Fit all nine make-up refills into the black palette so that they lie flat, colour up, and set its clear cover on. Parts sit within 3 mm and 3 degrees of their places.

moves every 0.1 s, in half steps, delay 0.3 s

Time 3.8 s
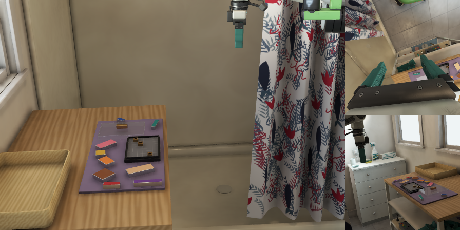C523 R557614693500600500484500401094e636576708

hold
B502500500
B506500500
B512500500
B518500500
B523500500
B528500501
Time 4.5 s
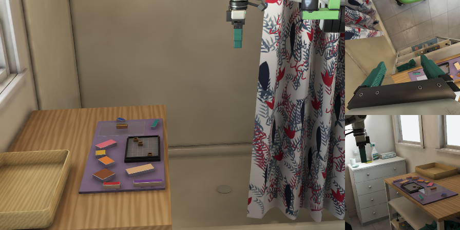C523 R553614694500600500484500401094e633576709

B532500501
B535500500
B538500500
B539500501
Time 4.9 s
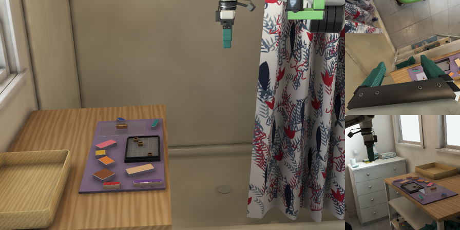C523 R542614695500600500485500401094e621576710

B540500501
B539500500
B538500500
B536500500
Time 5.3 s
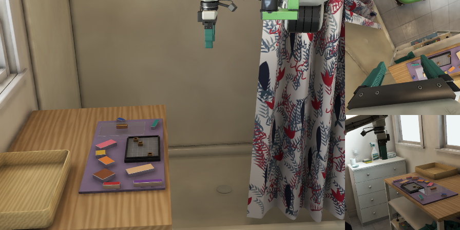C523 R525614698500600500485500401094e604576713

B533500500
B529500501
B524500501
B519500500
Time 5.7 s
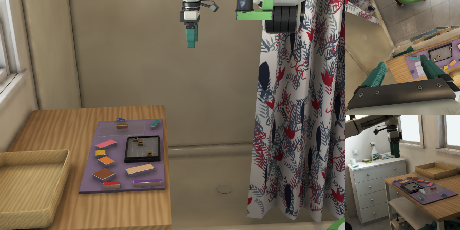C523 R510614700500600500485500401094e588576715

B513500500
B507500500
hold
hold
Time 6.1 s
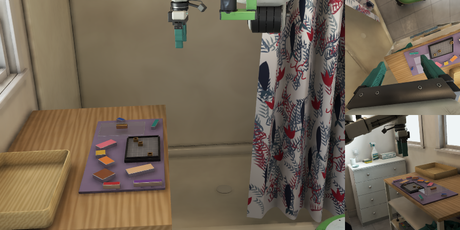C523 R501614701500600500485500401094e579576716

hold
hold
R493512495500514500460e498488500
R486526493500528500460e494476501
R479544488500540500460e492468502
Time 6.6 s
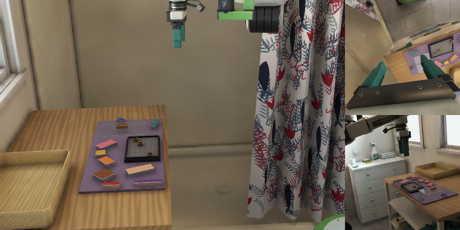C523 R500614701500600500485500401094e579576717

R474558485500548500500e480488502
R469566482500554500500
R465578481500558502460
R463584481500558502460
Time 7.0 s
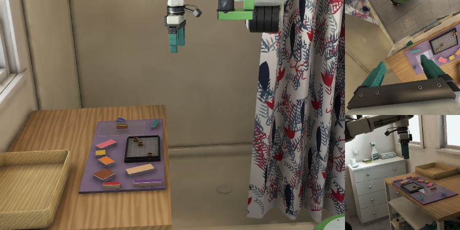C523 R496622699500600500459500409089e576571717

R465588481500558500460
R466592483500560500500
R465592481500560502500
R465592481500558502500e464566487
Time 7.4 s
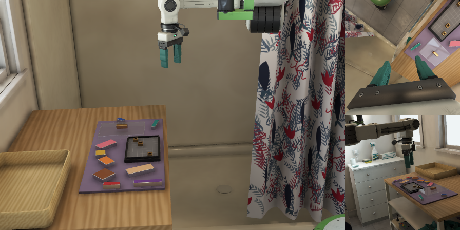C523 R490638696500600500429500429057e568580717

R467592481500558500500e464570483
R465592481500560500500
R465590481500558500500
R470584484500554502500
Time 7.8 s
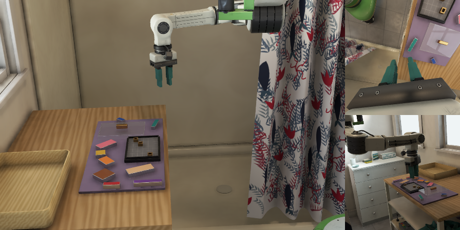C523 R483657692500600500406500466031e561594714

R474578485500548502500
R481560490500536500500
R488542492502524500500e488534484
R493520497502514502500e496520491
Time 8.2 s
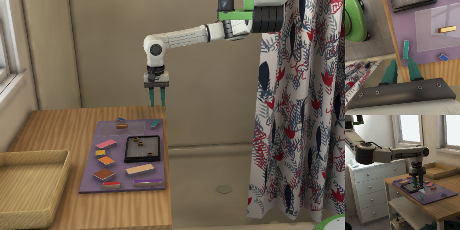C523 R476676688500600500400500506031e554606710

R498506498
R500498500500500500500
hold
hold
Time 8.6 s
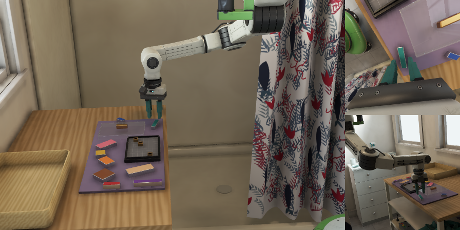C523 R473684687500600500402500522031e552610708

hold
R502522500
R502542500500498500500
R502540500
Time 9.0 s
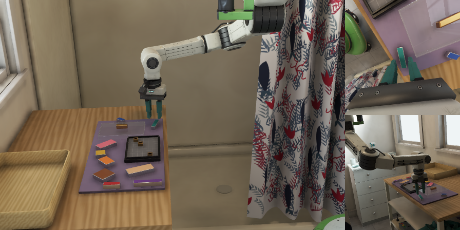C523 R473684687500600500402500521031e552610708

R500522500
hold
hold
R500500500
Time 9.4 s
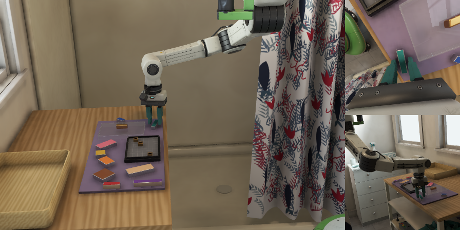C523 R474691687500600500402500521031e552613706

R500500500498500500494
hold
hold
hold
R502500500500500500494
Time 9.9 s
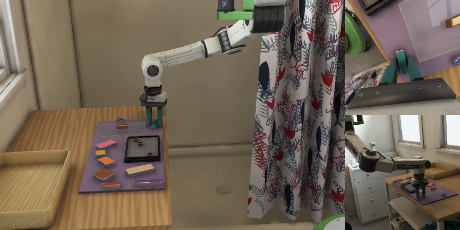C523 R474691687500600500402500521031e552613706

hold
R500500500500500500494
hold
hold
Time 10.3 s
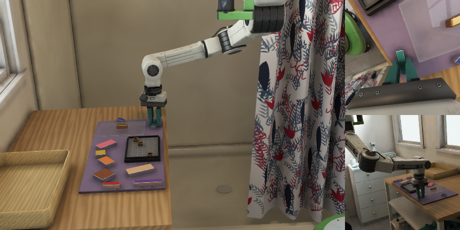C523 R474691687500600499402500521019e552613706

hold
R500498500500500500494
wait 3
R500474500
R499450496502502500500
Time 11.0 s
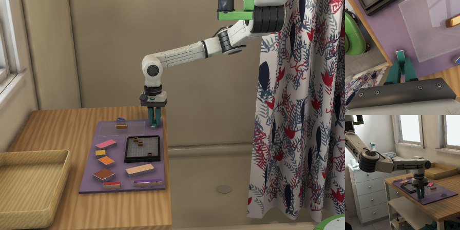C523 R474691687500600499402500521016e552613706

R498444480502512500500
R493456459500524500500e489498498
R488470435500536500500e477514489
R484482417500546500500e468524482
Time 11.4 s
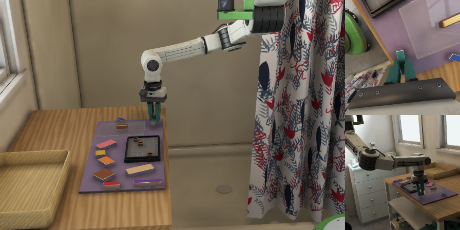C523 R473683685500600500403500524016e551610708

R483492403500552500500e458530474
R481498396500554500500e452534467
R481500394500554500500e446538460
R481500394500556500500e445540455
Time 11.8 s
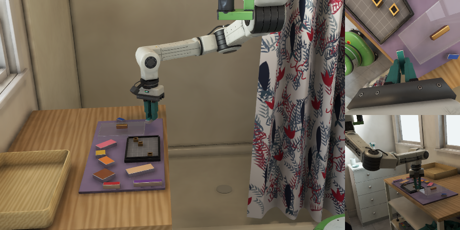C523 R470679669500600500415500553016e545614704

R481498394500556500500e444540451
R481500392500556500500
R481500394500554500500
R481500396500554502500
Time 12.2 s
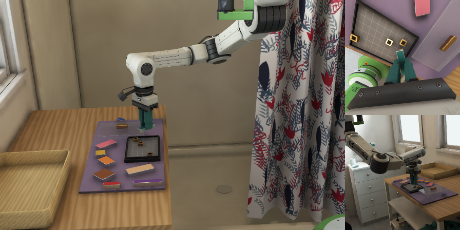C523 R466679644500600500446500584016e533622695

R483506403500552502500
R486514417500546500500
R489518439498534500500e468506464
R493516460498524500500e477498480
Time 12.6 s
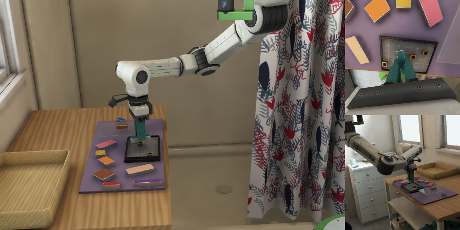C523 R462680625500600500477500597016e521629682

R496508482
R500504492500504500500
hold
hold
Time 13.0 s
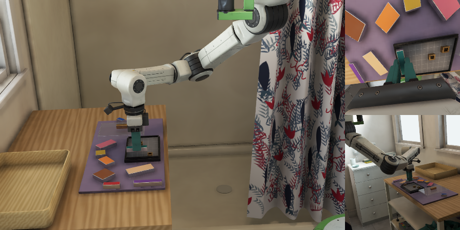C523 R461683616500600500496500600016e516630677

R500498502
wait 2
R500498502
hold
R500498500
hold
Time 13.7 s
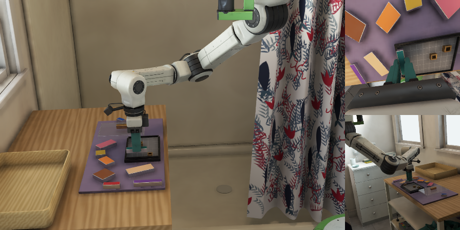C523 R461683616500600500496500600016e516630677

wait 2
R498502502
R497506503500502500500
R498512502
R500514500
R502510502
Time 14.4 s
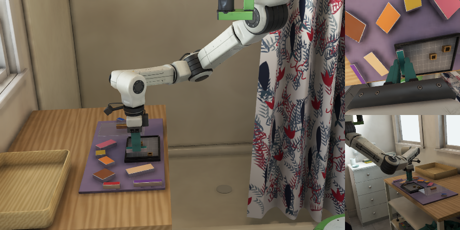C523 R460683616500600500496500600016e516630677

R504506501
R502508500
R502510500
R500510498
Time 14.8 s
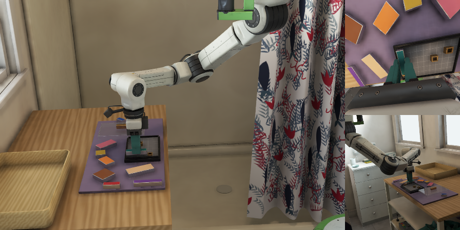C523 R460685616500600500497500600016e517631677

R499508496
hold
hold
hold
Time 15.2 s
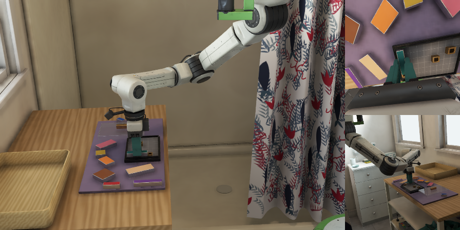C523 R460688616500600500497500600016e517631676

hold
hold
R500500498
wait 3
R502500500500500500510
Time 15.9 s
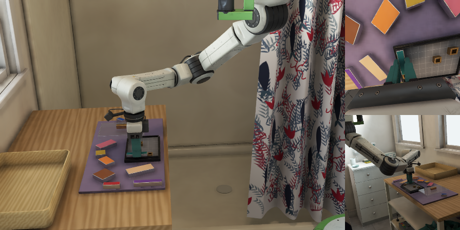C523 R460688616500600500497500600016e517631676

R502500500500500500507
hold
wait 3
R500490500
R500476500
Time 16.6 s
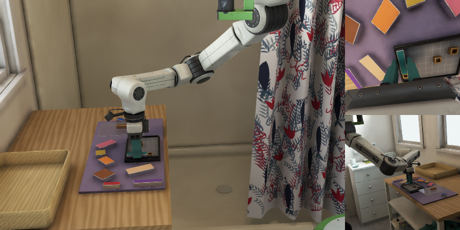C523 R461688615500600500497500600023e517631676

R501468487500492500526
R505470464500480500500
R511484436500468500500
R514502413500458500500e460498456
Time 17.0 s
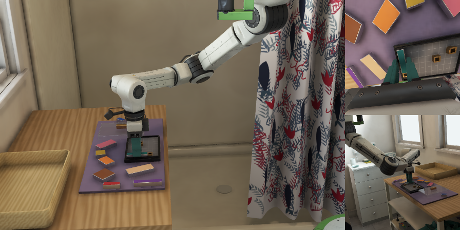C523 R461685615500600500496500600023e516630676

R514514415500460500500e465504450
R510518434500470500500
R506516462500482500500
hold
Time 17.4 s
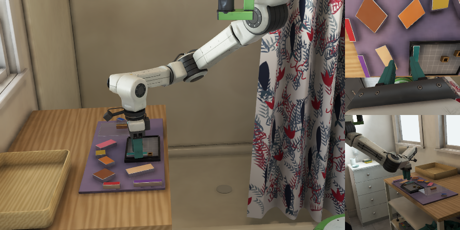C523 R463683601500600500472500596049e508629668

R501502496498498500500
hold
hold
R502512502
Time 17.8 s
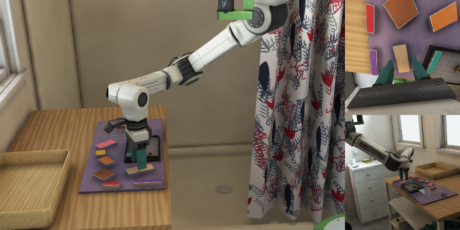C523 R464686594500600500461500592049e506629665

R502524502500502500500
R502524502
R500514500
hold
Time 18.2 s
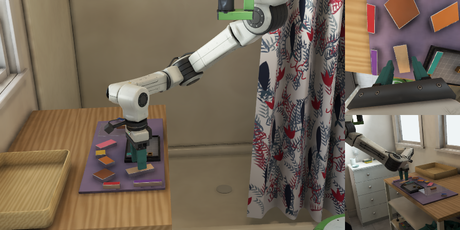C523 R464688594500600500461500592049e507630665

hold
R500500500500500500494
hold
hold
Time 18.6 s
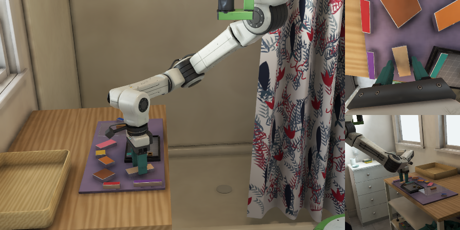C523 R464690594500600500462500592049e508631665

hold
R500498500500500500494
hold
R500498500500500500494
hold
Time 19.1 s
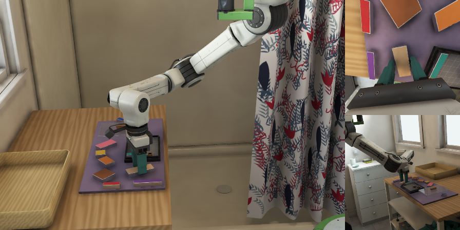C523 R464690594500600500462500592037e508631665

R500500500500500500494
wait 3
R500474500
R501450504500502502500
R501444522500508502500
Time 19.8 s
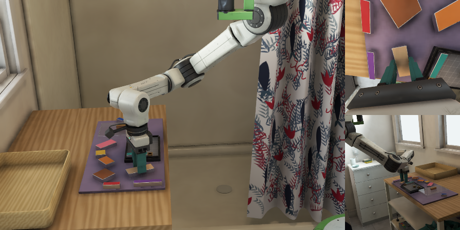C523 R464690594500600500462500592034e508631665

R500454545500516500500
R495468571500526498500
R496484587500532498500e543504548
R498500593500532500500e553510546
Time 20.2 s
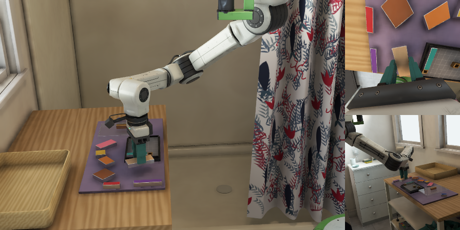C523 R464680599499600500467500595034e508627669

R496512587502528500500e550510540
R496516566502522500500
R499516543500516500500
R500510520500508500500
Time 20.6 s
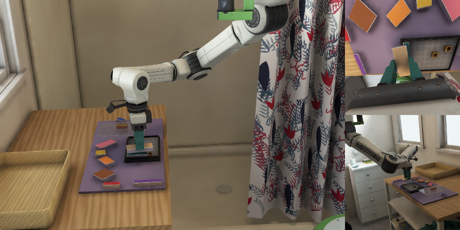C523 R463679617500600500489500599034e518629679

hold
hold
R500498500
hold
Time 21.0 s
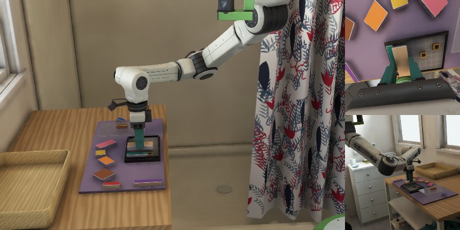C523 R463682623500600500496500600034e521630681

R500500500
R500504500
R500508502
R500512502
R500512500
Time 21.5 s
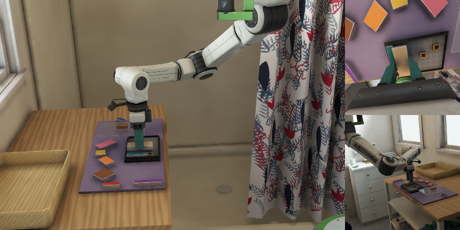C523 R463682623500600500496500600034e521630681

R500510498
R500506498
R502506498
R500506498
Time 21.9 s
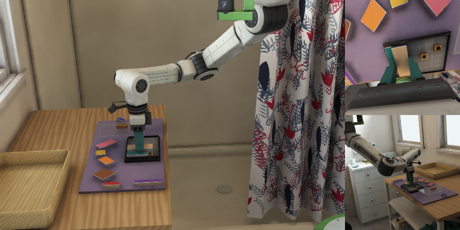C523 R463685623500600500496500600034e522630681

R498504498
hold
hold
hold
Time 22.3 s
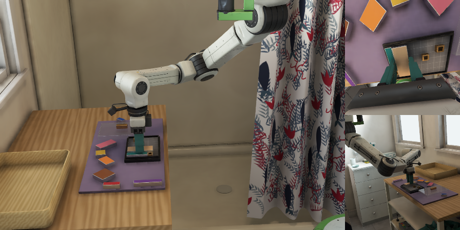C523 R462686623500600500496500600034e522631681

R500498500500500500510
R500498500500500500507
hold
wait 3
R500492500
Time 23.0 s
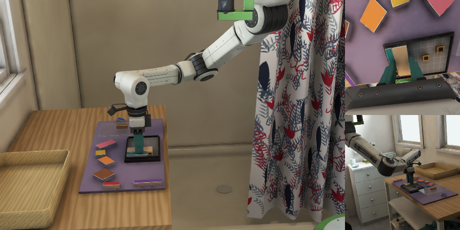C523 R462686622500600500496500600044e521631680

R500476500
R489472494500492500526
R468480486500478500500
R443490475500460500500
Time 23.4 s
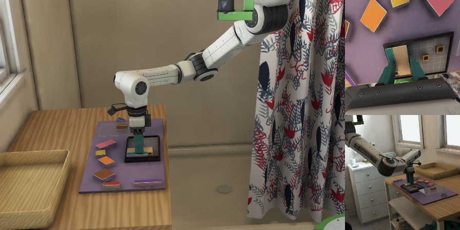C523 R462685622500600500496500600041e521630681

R421494468500446500500
R410502462500440500500
R410512462500442500500
R426518469498450502500
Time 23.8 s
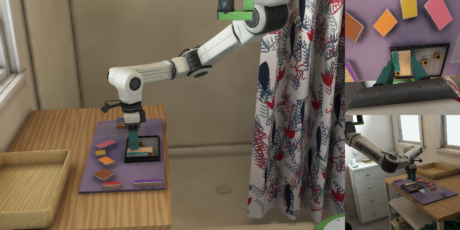C523 R454681619500600500476500597057e510623677

R446520479498462502500
R467516489500476502500
hold
R498502498
